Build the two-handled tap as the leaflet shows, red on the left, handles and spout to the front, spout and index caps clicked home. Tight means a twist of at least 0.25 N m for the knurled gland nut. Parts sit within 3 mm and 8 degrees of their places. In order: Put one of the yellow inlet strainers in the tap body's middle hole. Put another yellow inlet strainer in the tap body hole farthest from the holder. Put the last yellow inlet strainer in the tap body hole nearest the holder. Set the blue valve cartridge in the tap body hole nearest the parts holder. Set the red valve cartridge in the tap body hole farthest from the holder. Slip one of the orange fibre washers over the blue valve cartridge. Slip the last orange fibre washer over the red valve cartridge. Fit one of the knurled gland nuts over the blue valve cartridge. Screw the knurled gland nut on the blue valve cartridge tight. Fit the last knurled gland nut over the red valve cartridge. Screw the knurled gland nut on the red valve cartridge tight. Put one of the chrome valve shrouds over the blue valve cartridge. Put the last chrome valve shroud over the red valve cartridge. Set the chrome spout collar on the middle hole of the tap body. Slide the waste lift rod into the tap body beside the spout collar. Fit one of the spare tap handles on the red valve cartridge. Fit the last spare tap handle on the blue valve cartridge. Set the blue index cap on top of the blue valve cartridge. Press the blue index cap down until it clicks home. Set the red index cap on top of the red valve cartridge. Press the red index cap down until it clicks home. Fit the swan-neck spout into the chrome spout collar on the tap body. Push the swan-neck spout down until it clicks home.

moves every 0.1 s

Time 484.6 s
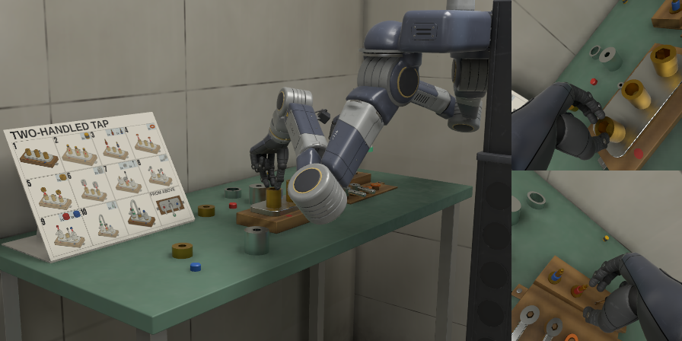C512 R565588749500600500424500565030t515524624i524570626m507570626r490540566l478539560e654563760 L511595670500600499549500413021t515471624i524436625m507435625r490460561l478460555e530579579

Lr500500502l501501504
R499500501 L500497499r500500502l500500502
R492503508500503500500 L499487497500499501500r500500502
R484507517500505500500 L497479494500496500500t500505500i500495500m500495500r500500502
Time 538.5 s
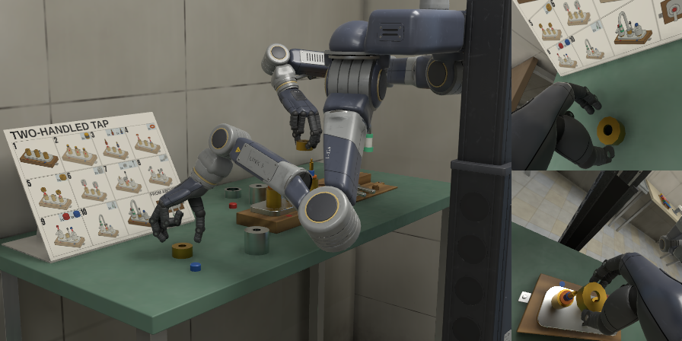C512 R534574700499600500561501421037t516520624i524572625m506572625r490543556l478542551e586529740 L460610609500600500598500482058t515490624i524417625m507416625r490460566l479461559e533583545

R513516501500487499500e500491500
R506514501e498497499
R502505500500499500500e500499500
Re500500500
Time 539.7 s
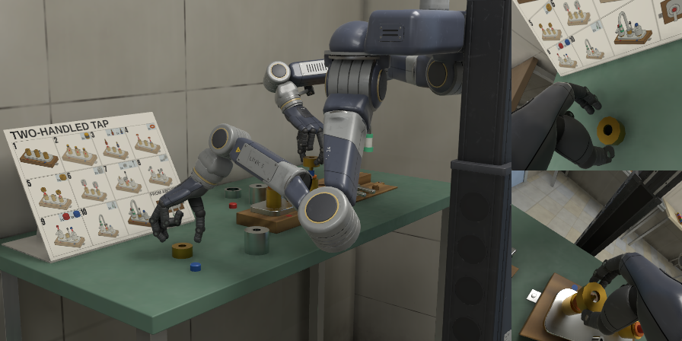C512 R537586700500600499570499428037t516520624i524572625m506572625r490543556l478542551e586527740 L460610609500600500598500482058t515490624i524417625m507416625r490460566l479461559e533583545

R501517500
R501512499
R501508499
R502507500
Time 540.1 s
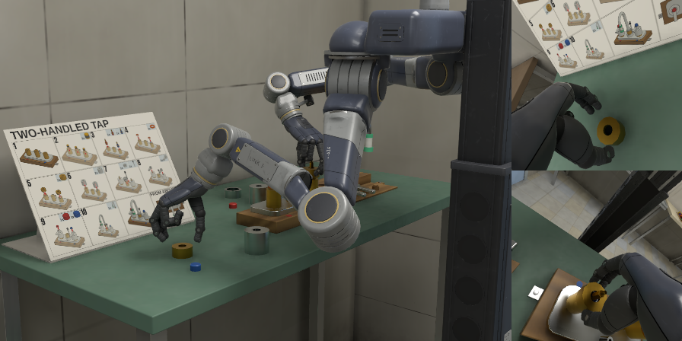C512 R537593700500600499570499428037t516520624i524572625m506572625r490543556l478542551e586531740 L460610609500600500598500482058t515490624i524417625m507416625r490460566l479461559e533583545

R502506500
R501504500
hold
hold
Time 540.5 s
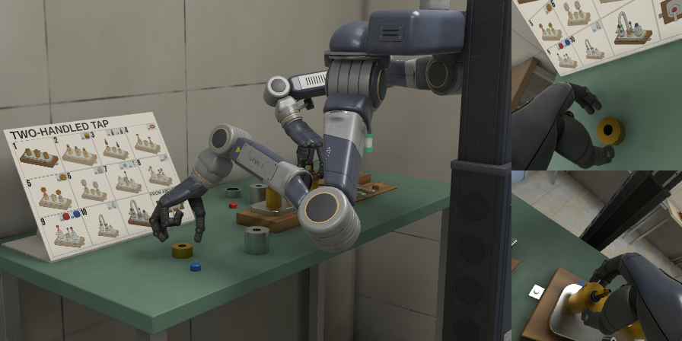C512 R537595700500600499570499428037t516520624i525573625m506572626r490543556l478542551e586532740 L460610609500600500598500482058t515490624i524417625m507416625r490460566l479461559e533583545

hold
Re500504500
Re500513499
R501499500500501500500e501515499
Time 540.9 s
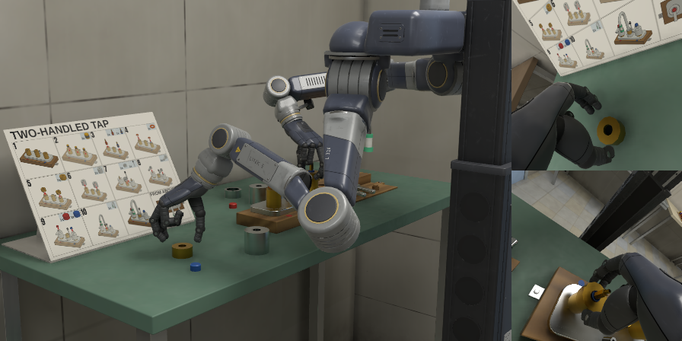C512 R537595700500600499570499428037t516520624i525573625m506572626r490543556l478542551e586534740 L460609609500600500598500482058t515490624i524417625m507416625r490460566l479461559e533583545

R501500501500519500500e516509506
R501500501501540500500
R502500500501551500500
R502500501500554500500
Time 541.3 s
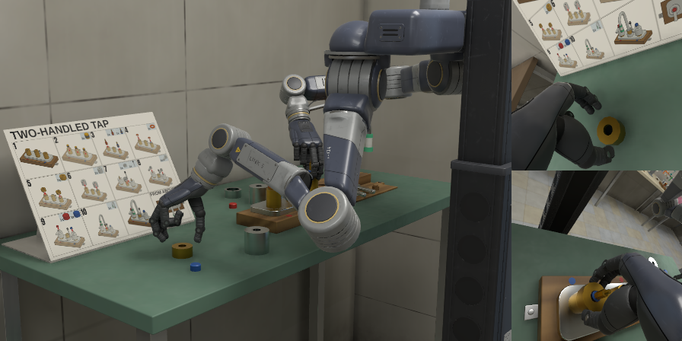C512 R537595700501600500517500401037t515520624i525573625m506572626r490543556l478542551e599539744 L460610609500600500598500482058t515490624i524417625m507416625r490460566l479461559e533583545

R501500501500555500500e553505509
R501500500500554500500
R501500500500552501500e547493503
R501500500500549501500
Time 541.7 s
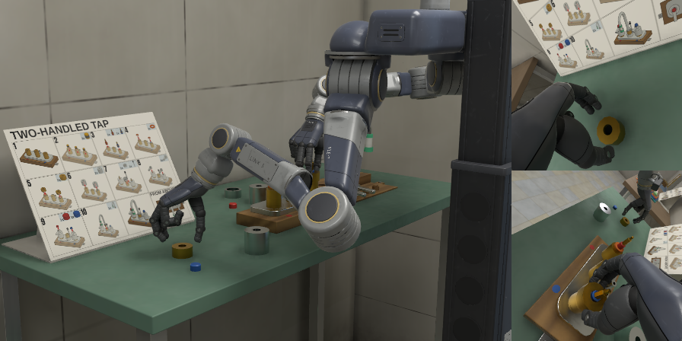C512 R537595700500600500440500420037t516520624i525573625m506572626r490543556l478542551e621539747 L460610609500600500598500482058t515490624i524417625m507416625r490460566l479461559e533583545

R501500500501544500500t504528492i497485496
R501500500500537500500e514473501
R501500500500532500500e505468500
R502500500500531499500
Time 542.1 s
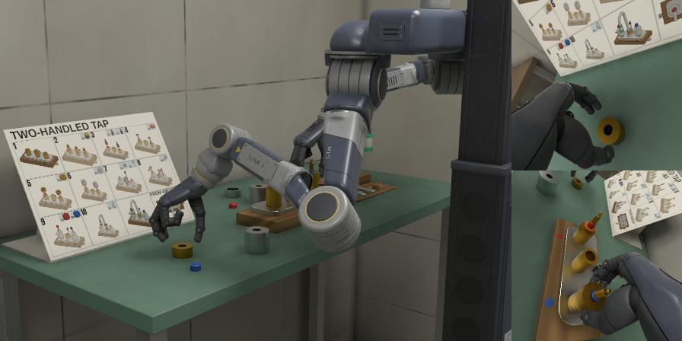C512 R537595700500600500407500463037t517520624i524573625m506572625r490543556l478542551e628528747 L460610609500600500598500482058t515490624i524417625m507416625r490460566l479461559e533582546

R502500499500532499500
R502500499500532500500
R502500499500533500500
R501500499500539500500
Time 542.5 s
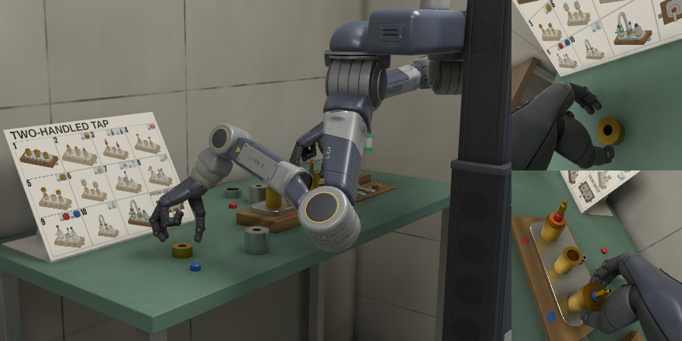C512 R537595700500600500401500512037t517520624i524573625m506572626r490543556l478542551e625531748 L460610609500600500598500482058t515490624i524417625m507416625r490460566l479461559e533583546

R501500499500547499500e458530498
R501500499500552499500
R500500499501554499500t501528492e433526486
R501500499501554499500e432509482
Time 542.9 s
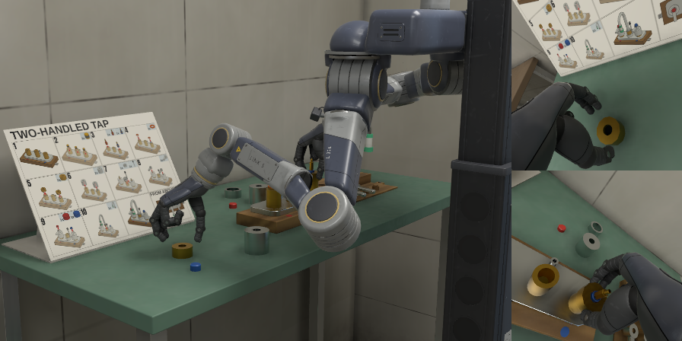C512 R537595700500600499438501578037t516519624i524572625m506572625r490543556l478542551e603544744 L460609609500600500598500482058t515490624i524417625m507416625r490460566l479461559e533583546

R501500499500554499500e435488479
R501500499501541499500e454482485
R501499499501518499500
hold
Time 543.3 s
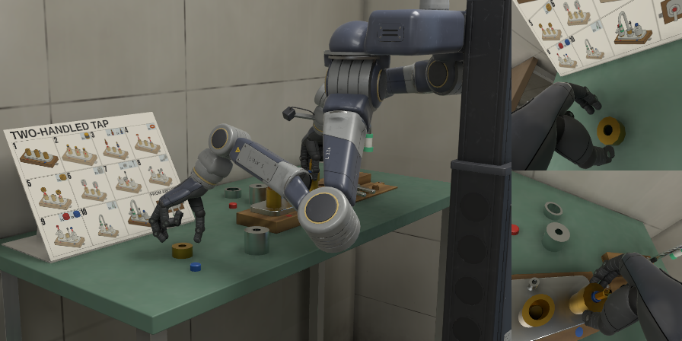C512 R537595700499600500479500598037t514520624i524572625m506572626r490543556l478542551e584539738 L460610609500600500598500482058t515490624i524417625m507416625r490460566l479461559e533583546

R502499500500501499500
hold
Rt504528492i498486497m500487495
R501500500t502514498i499493499m500494498
Rt500499500i500501500m500500501
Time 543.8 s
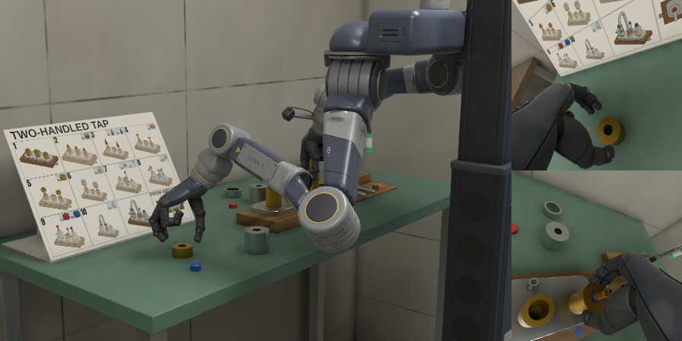C512 R537595700500600500480500598038t515519625i524573625m506572625r490543556l478542551e584539738 L460610609500600500598500482058t515490624i524417625m507416625r490460566l479461559e533583546

Rt500498500i500502500m500501500
Rt500497500i500503500m500503500
Rt500497500i500503500m500504500
Ri500503500m500504500
Ri500501500r500499501l500499501
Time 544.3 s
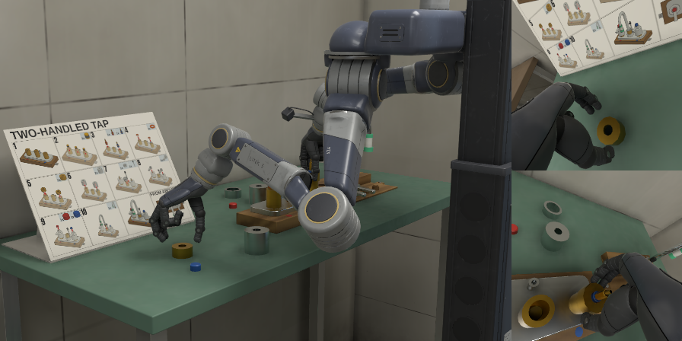C512 R537595700500600500480500598047t515515625i524577625m506577626r490543556l478542551e584539738 L460610609500600500598500482058t515490624i524417625m507416625r490460566l479461559e533583546

Rr500499502l500500503
Rt500501500r500498506l501498505e502504501
Rr500499504l500499503e503512499
Rr500499506l501498504e504516499
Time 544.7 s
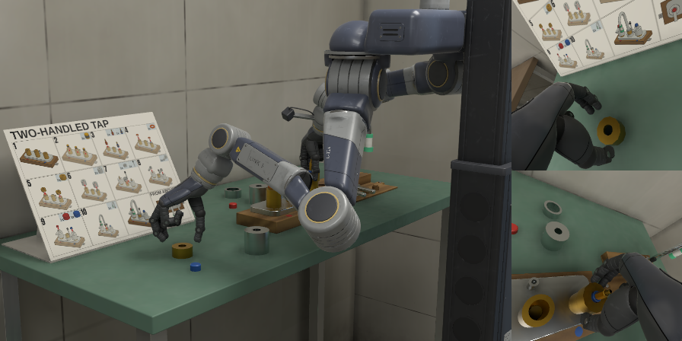C512 R537595700501600500480500598046t515515625i524577625m506578626r490541561l478540556e584542738 L460610609500600500598500482058t515490624i524417625m507416625r490460566l479461559e533583546

R501500500499493500500t500501500r500499505l501499504e509513501
R501499500499473500500l501499503
R501499500500455501500r500500502l500500502
R502499500500447501500r500500501e556474522
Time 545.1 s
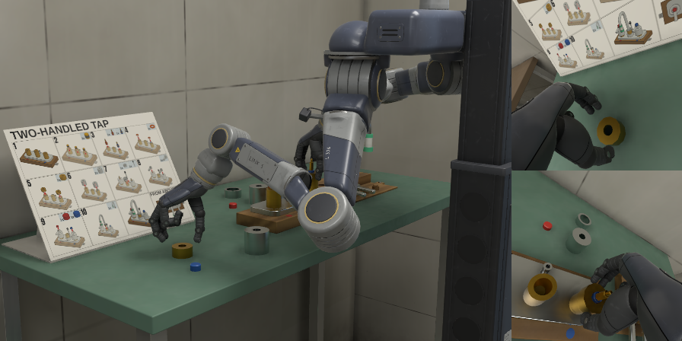C512 R536595700501600500445501584046t515516625i524577625m506578626r490540565l479539559e595542742 L460610609500600500598500482058t515490624i524417625m507416625r490460566l479461559e533583546

R503499500500446501500
R502500500500447501500e563472511
R501500499499450500500
R501499500499458500500
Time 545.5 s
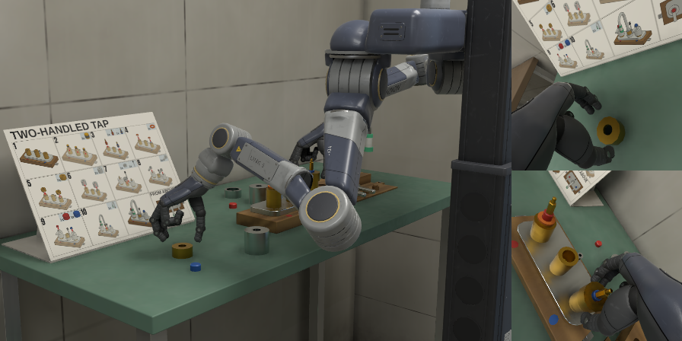C512 R537595700502600500401502511046t515516625i524577625m506578626r490540566l478539560e619529748 L460609609500600500598500482058t515490624i524417625m507416625r490460566l479461559e533583546

R501499500499466501500
R501499500499469501500
R500499500499471501500
R500499501500472501500
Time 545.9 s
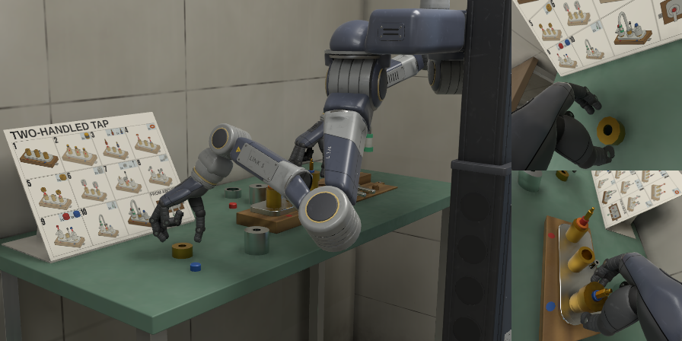C512 R537595700501600500406501466046t515516625i524577625m506578626r490540566l478539560e624517747 L460610609500600500598500482058t515490624i524417625m507416625r490460566l479461559e533583546

R500499501500473500500e504518502
R500499499499473500500e505540503
R501500499499467500500e499554501
R502500500500458500500
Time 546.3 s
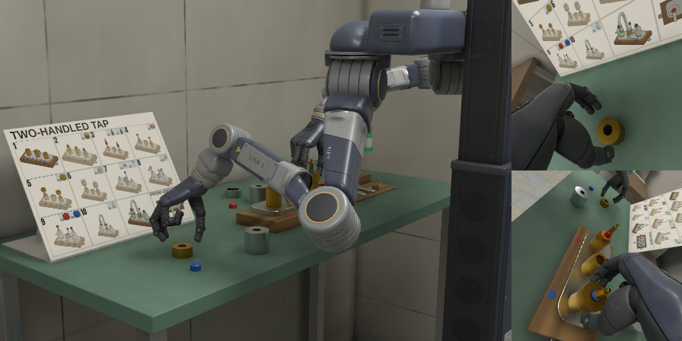C512 R537595700501600499432500426046t515516625i524577625m506578626r490540566l478539560e625532748 L460609609500600500598500482058t515490624i524417625m507416625r490460566l479461559e533583546

R502500499500451501500
R500499499500448501500
R500500499500446500500e449504495
R501500499501446500500
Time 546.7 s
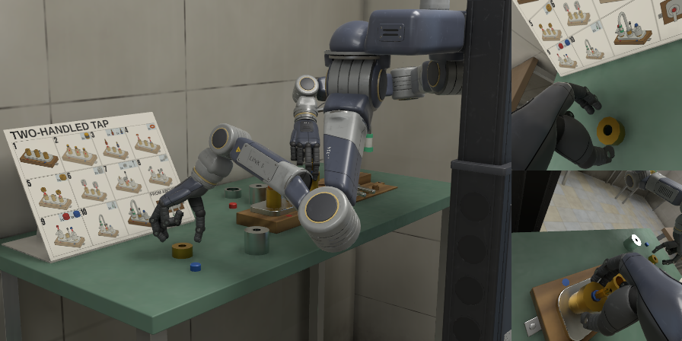C512 R537595700500600499506499400046t515516625i524577625m506578626r490540566l478539560e608540746 L460610609500600500598500482058t515490624i524417625m507416625r490460566l479461559e533583546

R501499500501446500500e447493488
R502500500500446500500e449489485
R502500500500446500500e454485483
R501500500501446501500e456470481
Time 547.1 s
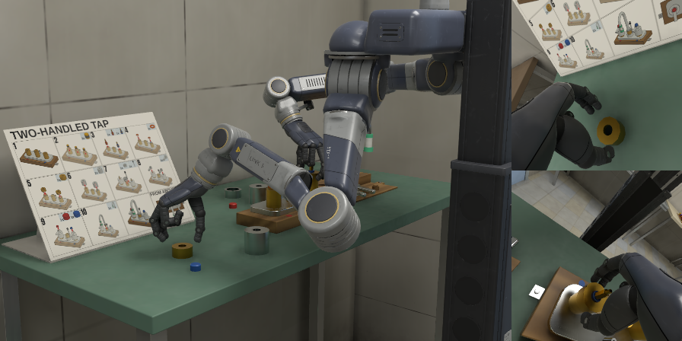C512 R537595700500600499577499437046t515516625i524577625m506578626r490540566l478539560e586536740 L460610609500600500598500482058t515490624i524417625m507416625r490460566l479461559e533583546

R501499500501457500500e466469483
R501499500500479500500
hold
hold
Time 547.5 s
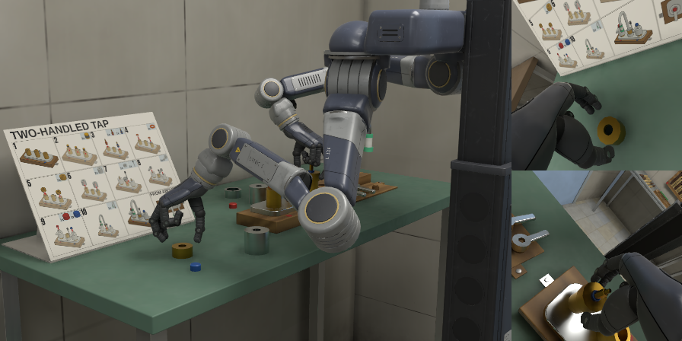C512 R537595700500600499592499462046t515516625i524577625m506578626r490540566l478539560e578528735 L460610609500600500598500482058t515490624i524417625m507416625r490460566l479461559e533583546

R501499501500500500500t500505500i500495500m500494499
R501499500
Rt500505500i500495500m500494500
Rt500504499i500498499m500498499
Rt501515497i499494499m500494498r500500498l501500498
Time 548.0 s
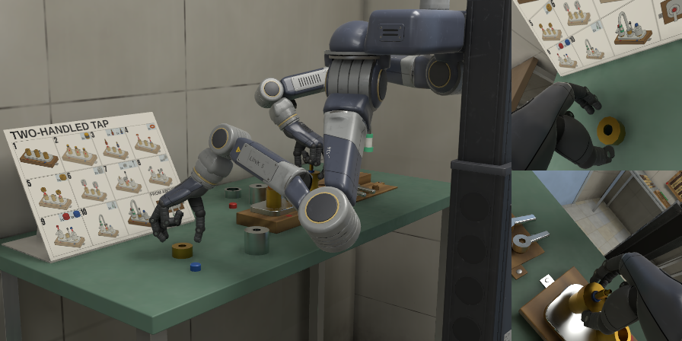C512 R537595700501600499592499462040t515519625i524574625m506574626r490540566l478539559e578528735 L460610609500600500598500482058t515490624i524417625m507416625r490460566l479461559e533583546

Rt502526493i498489497m500489496r500500497
Rt502529492i498486497m500486496l501500497
Ri498485497m500485496r500500497e500513500
Rt502528492r500500497l501500497e504525501
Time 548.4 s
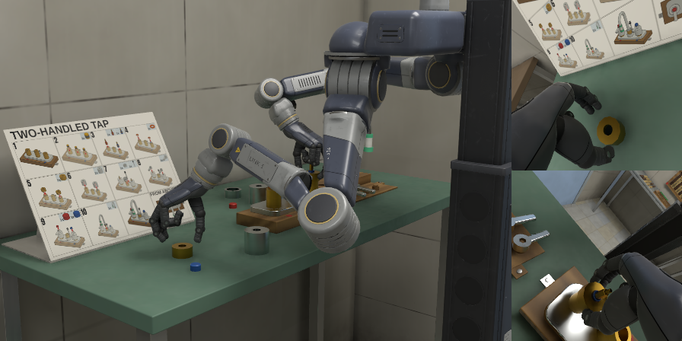C512 R537595700501600499592499462037t516521624i524573625m506574625r490540562l479539556e578530736 L460610609500600500598500482058t515490624i524417625m507416625r490460566l479461559e533583546

Re502527499
R501500500501504500500r500500497l500500498e505520500
R501500500501523500500l500500498e514500508
R501500499500543500500e527491516
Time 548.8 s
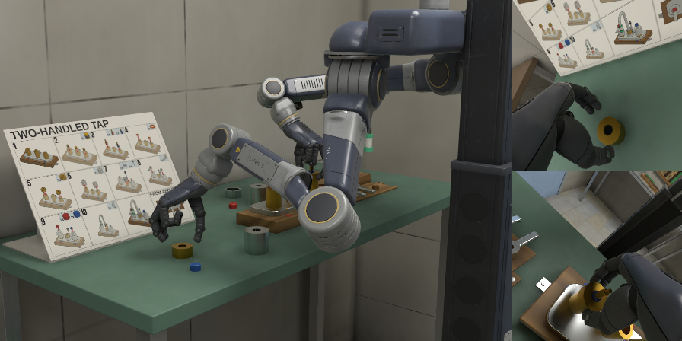C512 R537595700501600500580499441037t515521624i524573625m506573625r490540559l479539554e581537737 L460610609500600500598500482058t515490624i524417625m507416625r490460566l479461559e533583546

R501500500500552501500r500501498l500501498e538498519
R501500500500553501500
R501500500500553500500
R501500500500554500500r499501499l500501499
